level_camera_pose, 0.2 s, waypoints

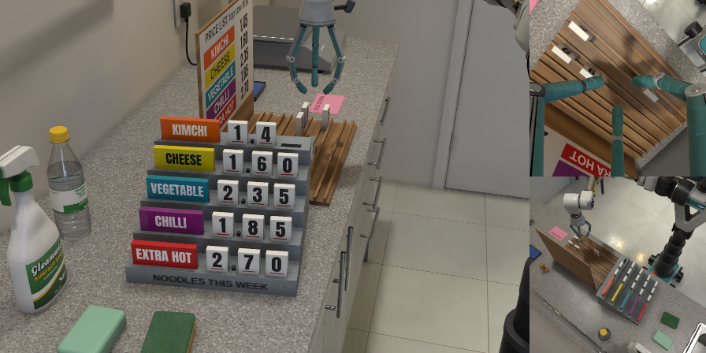R 112 573 1411, 1 100 -2, -5 -2 -100, 41, tips 0 -27 199, 24 13 200, -23 13 199. Base. Camera 728, 0 49 87, 100 0 0
R528643603501600498495498400041t500500500i500500500m500500500 B500500500

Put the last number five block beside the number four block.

R532650615500600499513499401041
